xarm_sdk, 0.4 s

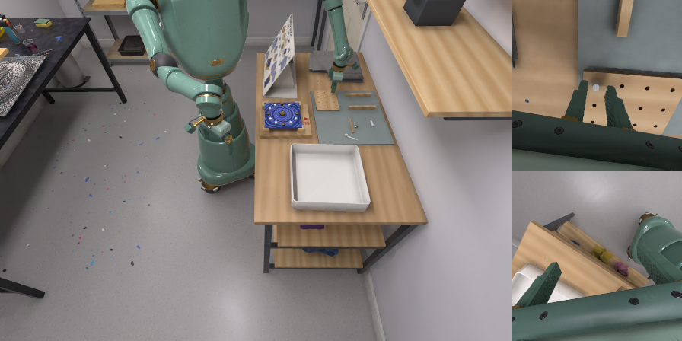R 599 -153 1058, 0 0 -100, -89 -45 0, 110. L 288 585 848, -1 -1 -100, 85 -53 -1, 26. Base. Camera 1249 -270 1797, -54 22 -82, 39 92 -2
right.set_servo_cartesian([598.6, -153.0, 1058.3, -180.0, -0.3, -63.3])
right.set_gripper_position(850)
left.set_servo_cartesian([288.5, 585.3, 848.3, -179.6, 0.7, 57.9])
left.set_gripper_position(199)
base.move(0.0, 0.0, 0.0)

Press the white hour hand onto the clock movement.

right.set_servo_cartesian([598.4, -153.1, 1058.3, -180.0, -0.3, -63.4])
left.set_servo_cartesian([287.2, 585.5, 834.8, -179.5, 0.6, 57.9])
base.move(0.0, 0.1, 0.0)
